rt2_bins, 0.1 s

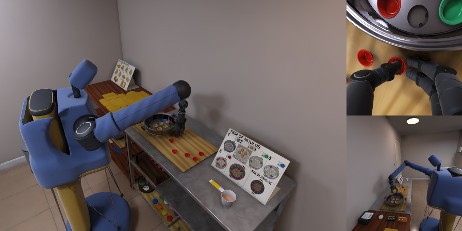R 752 4 35, -20 -13 -97, 81 53 -24, 9, tips 0 -17 176, 15 15 177, -15 14 177. Base. Camera 60 -1252 1093, 39 76 -52, 90 -44 2

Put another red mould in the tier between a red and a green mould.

0 128 128 128 128 128 128 252 128 128 128 128 128 128 128 128 128 128 128 128
